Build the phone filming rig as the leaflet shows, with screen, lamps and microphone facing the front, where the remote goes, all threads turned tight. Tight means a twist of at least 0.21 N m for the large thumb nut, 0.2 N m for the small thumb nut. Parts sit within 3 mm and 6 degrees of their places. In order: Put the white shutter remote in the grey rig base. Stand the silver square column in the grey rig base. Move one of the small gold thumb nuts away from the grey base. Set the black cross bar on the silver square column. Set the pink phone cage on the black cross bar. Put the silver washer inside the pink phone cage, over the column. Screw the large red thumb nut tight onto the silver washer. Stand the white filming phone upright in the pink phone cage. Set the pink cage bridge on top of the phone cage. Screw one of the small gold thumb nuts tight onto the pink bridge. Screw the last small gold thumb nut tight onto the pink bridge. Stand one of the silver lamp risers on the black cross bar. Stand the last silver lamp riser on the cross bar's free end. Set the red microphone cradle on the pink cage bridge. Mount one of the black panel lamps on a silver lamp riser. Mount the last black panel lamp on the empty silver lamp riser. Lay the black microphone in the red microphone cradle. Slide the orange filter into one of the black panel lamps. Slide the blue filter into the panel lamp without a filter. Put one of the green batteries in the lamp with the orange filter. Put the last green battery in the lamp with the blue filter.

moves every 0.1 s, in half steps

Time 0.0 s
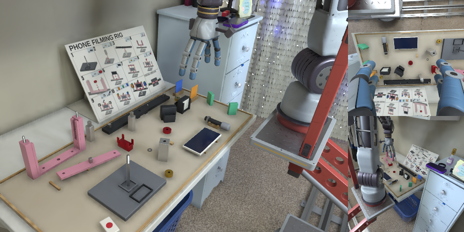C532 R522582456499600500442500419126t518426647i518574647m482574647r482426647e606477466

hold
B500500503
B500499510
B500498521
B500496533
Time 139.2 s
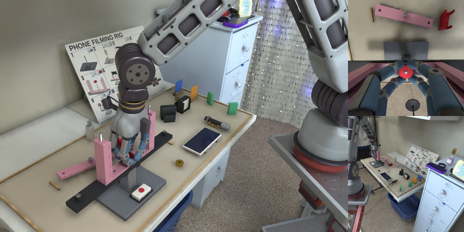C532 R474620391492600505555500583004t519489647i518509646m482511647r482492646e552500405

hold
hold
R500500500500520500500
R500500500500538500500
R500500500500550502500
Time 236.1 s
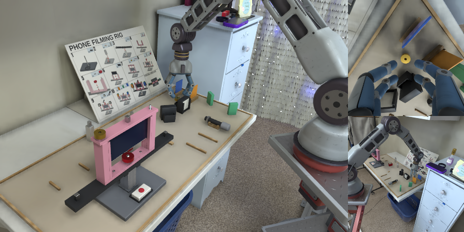C532 R511638521502599490599500516036t518474646i518526647m482526646r482474646e560514477

R498514502
R498526502
R498532500
R498528500
R500520500
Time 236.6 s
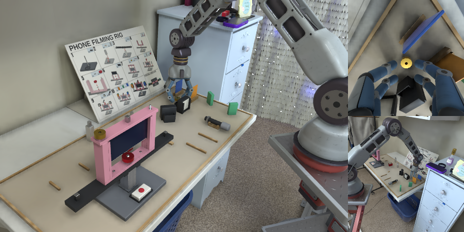C532 R510644521502599490599500516036t518474646i518526647m482526646r482474646e558517479

R500510500
hold
R500500500
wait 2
Rt500503500i500497500m500497500r500503500
Rt500506500i500493500m500493500r500506500
Rt500509500i500490500m500490500r500509500
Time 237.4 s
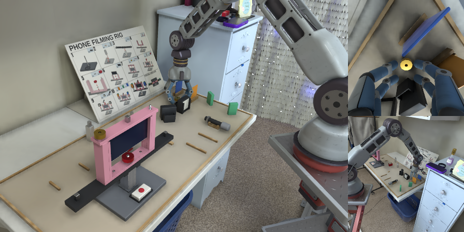C532 R510646521502599490599500516030t518477646i518523647m482524646r482476646e557518479

Rt500501500i500498500m500499500r500501500
Rt500504499i500493498m500494498r500506498
Rt500508497i500487495m500488496r500512496
Rt500512496i500483493m500483494r500517494
Ri500485494r500512496
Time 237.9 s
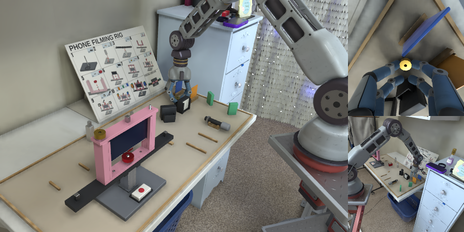C532 R510646521502599490599500516019t518482646i518517646m482509643r482491643e557518479

Rt500511496i500484494
Rm500496499
Rt500511496
Ri500485495
hold
hold
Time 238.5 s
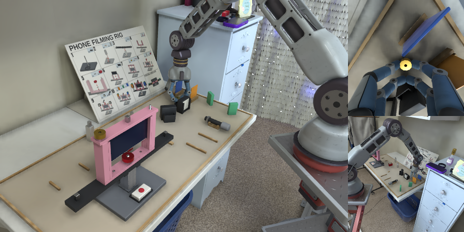C532 R510646521502599490599500516019t518483646i518517646m482506642r482493642e557518479

R500494500
R500486500
R500466500
R500450498502498500500
R499436492500488502500
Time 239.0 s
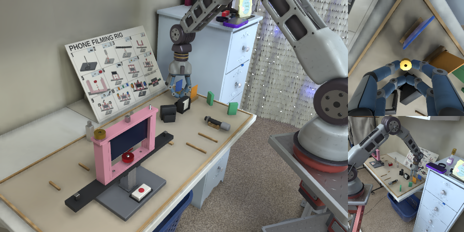C532 R510638521501600491599500517019t518483646i518517646m482506642r482493642e559514477

R495434484500476502500
R492442469500456504500
R491456455499440508500
R490468447497426510500
R488470443497418510500
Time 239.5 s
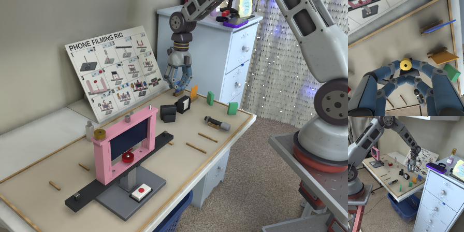C532 R508627512500600490584505554019t518483646i518517646m482506642r482493642e563505469

R487474441499414510500
R487472441499414510500
R487474441499416510500
R487474441499416510500
R489474441499416510500
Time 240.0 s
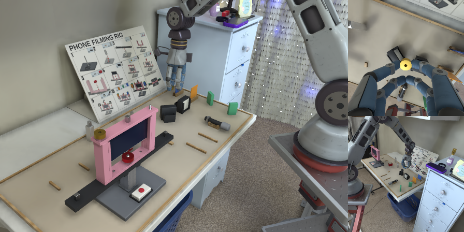C532 R505619496499600490517510598019t518483646i518517646m482506642r482493642e565499459

R487474441499414510500
R487474439499414510500
R487474441499414510500
R489474441499416510500
R489474441501416510500
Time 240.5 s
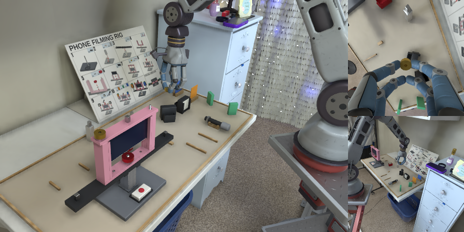C532 R502613481498599490445508583019t518483646i518517646m482506642r482493642e567494450

R487474441501416510500
R487474441501414510500
R487474441499414510500
R487472439499414510500
R487474441501416510500
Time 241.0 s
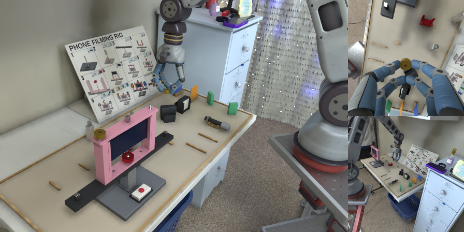C532 R498606466497599490403500523019t518483646i518517646m482506642r482493642e570490441

R489474441501416510500
R489474441501416510500
R489474439501414510500
R487474441503414510500
R487474441503414510500
